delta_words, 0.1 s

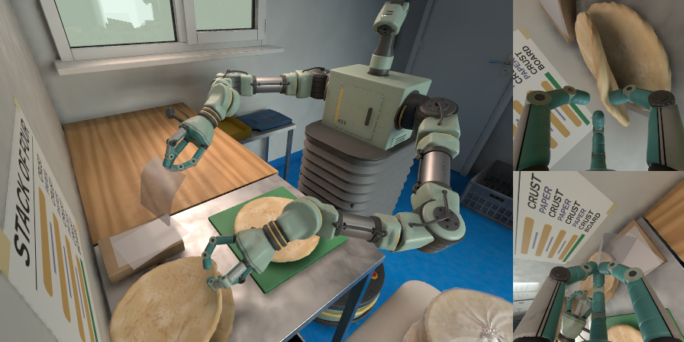R -207 356 556, -51 47 -72, 27 88 38, 1, tips 0 -10 146, 7 4 145, -6 4 145. L -87 491 334, -83 47 -30, 44 88 15, 30, tips 0 25 132, 19 -11 133, -19 -11 132. Base. Camera 583, 1 55 83, 100 -3 0

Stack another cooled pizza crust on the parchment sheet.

R down 1 close 1t500502499i497498498m501499499 L right 3 down 1 away 1 tipaway 2 tipright 4 close 4t500500501i496503500m504503500 B500500500
